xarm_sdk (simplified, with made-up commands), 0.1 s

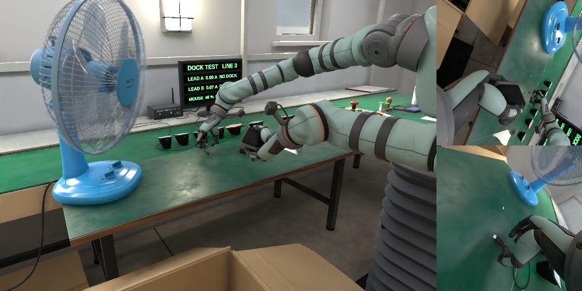R 344 -660 771, -1 1 -100, 100 -1 -1, 12, tips 14 23 90, 14 57 91, 5 37 62. L 385 -363 895, -19 -98 5, -29 11 95, 38, tips 13 -14 105, 18 -65 105, 3 -65 105. Camera 816 171 1118, -50 -80 -33, -85 53 -1
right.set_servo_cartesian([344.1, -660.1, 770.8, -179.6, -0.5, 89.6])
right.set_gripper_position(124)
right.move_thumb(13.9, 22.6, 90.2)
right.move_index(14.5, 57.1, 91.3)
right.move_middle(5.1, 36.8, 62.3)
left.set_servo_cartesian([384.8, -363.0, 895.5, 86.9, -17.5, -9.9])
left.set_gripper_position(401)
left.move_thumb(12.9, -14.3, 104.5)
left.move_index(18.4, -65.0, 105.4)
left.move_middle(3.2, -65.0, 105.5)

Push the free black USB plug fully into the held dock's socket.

right.set_servo_cartesian([347.8, -659.7, 753.8, -179.6, -0.4, 89.7])
right.set_gripper_position(125)
right.move_thumb(13.8, 23.1, 89.6)
right.move_index(13.7, 57.1, 91.2)
right.move_middle(5.1, 36.8, 62.2)
left.set_servo_cartesian([385.0, -363.1, 895.5, 86.8, -17.5, -10.0])
left.set_gripper_position(249)
left.move_thumb(17.0, -53.6, 89.2)
left.move_index(17.2, -37.8, 97.4)
left.move_middle(3.4, -49.7, 101.1)
